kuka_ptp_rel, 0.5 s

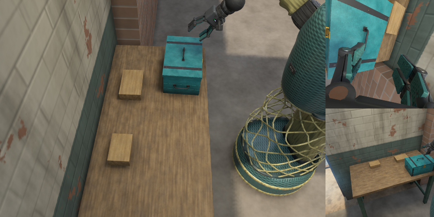R joints 125 61 70 140 68 84 1, 615 -240 307, 65 -13 -75, 73 -16 66, 67. Torso joints 573. Camera 902 853 1191, -6 -59 -81, -99 11 0

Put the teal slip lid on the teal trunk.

PTP_REL {A1 1.30, A2 -0.08, A3 0.72, A4 -0.14, A5 1.87, A6 0.59, A7 -0.52}
